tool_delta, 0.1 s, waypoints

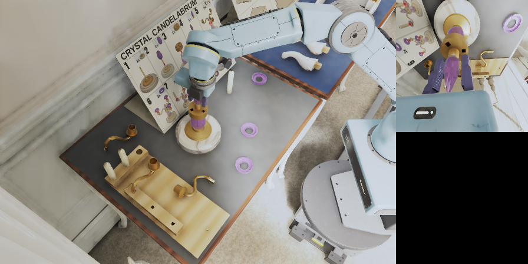R 9 693 555, 1 100 1, 86 0 -51, 34. Camera 878, -1 84 55, 100 1 0

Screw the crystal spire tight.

R509496501501499428500
